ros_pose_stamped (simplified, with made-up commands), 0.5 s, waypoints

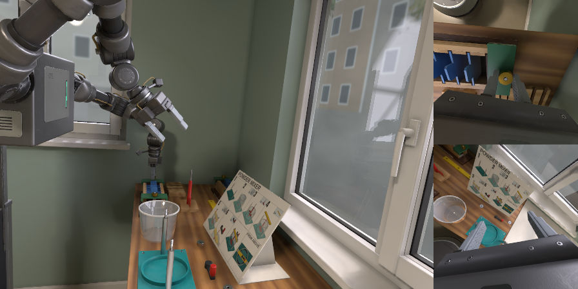R 511 -157 463, 69 16 -70, 65 -58 50, 90. L 442 539 111, 0 0 -100, 7 100 0, 29. Base. Camera 488 -1034 580, 18 97 -16, 98 -17 10
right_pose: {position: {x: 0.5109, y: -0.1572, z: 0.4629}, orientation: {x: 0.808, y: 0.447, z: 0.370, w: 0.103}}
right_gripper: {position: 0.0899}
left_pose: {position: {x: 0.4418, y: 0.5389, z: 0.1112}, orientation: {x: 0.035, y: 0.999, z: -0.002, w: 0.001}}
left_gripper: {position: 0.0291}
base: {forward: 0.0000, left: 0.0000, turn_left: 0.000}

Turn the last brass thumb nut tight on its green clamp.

right_pose: {position: {x: 0.5104, y: -0.1565, z: 0.4619}, orientation: {x: 0.809, y: 0.448, z: 0.367, w: 0.101}}
left_pose: {position: {x: 0.4413, y: 0.5384, z: 0.1114}, orientation: {x: 0.536, y: 0.844, z: -0.002, w: 0.000}}
left_gripper: {position: 0.0232}
base: {forward: 0.0002, left: 0.0000, turn_left: 0.000}
